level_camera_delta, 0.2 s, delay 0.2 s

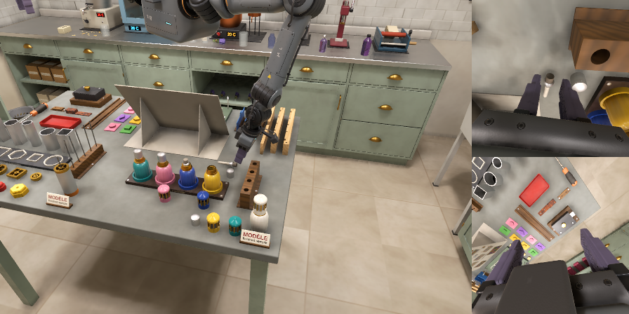R -856 258 1383, 0 100 0, -69 0 72, 94. L 18 694 952, -28 95 11, -37 0 -93, 32. Base. Camera 751, 0 59 81, 100 0 0

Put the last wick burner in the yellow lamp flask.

R500500500 L496509501 B500500500
